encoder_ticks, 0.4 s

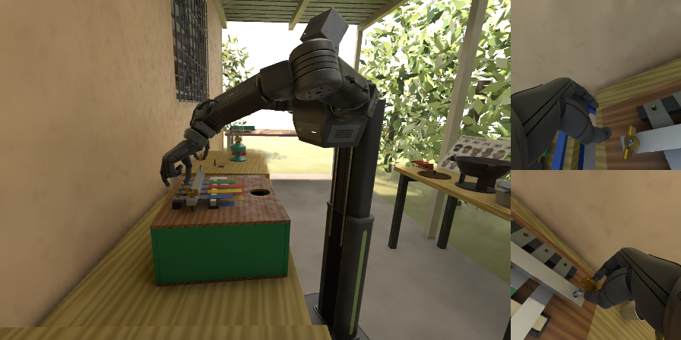R joints 93 41 -101 116 50 -80 93, 524 -126 1117, 0 0 -100, 98 -20 0, 6, tips 12 26 104, 13 52 105, 6 38 53, -8 36 47, -18 35 43. L joints 105 39 -119 97 61 -58 82, 610 186 1115, 0 0 -100, -98 -18 0, 23, tips 13 -15 104, 13 -64 105, 5 -36 63, -8 -33 55, -18 -33 50. Torso joints 877. Base. Camera 587 861 1318, -27 -93 -25, -96 28 2
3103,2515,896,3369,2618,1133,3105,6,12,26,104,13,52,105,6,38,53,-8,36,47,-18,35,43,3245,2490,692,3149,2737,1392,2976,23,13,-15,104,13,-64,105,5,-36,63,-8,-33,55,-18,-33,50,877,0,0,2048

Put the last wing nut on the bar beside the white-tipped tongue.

3135,2490,834,3351,2622,1160,3151,0,13,32,102,14,46,103,6,38,54,-8,36,47,-18,35,43,3245,2491,693,3149,2738,1393,2975,23,13,-15,104,13,-64,105,5,-36,62,-8,-33,55,-18,-33,51,877,0,0,2048
